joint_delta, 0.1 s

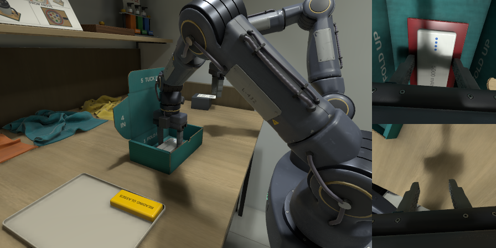R joints -5 19 6 91 -22 75 -24, 461 -216 183, 0 1 -100, 66 -76 0, 50. L joints -12 51 15 80 -35 63 -47, 526 36 32, 0 0 -100, -100 -2 0, 65. Torso joints 451. Base. Camera 173 576 363, 44 -82 -36, -87 -49 4

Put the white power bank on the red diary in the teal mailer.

R500500500500500500500499 L499497501499501504499505 B500500500
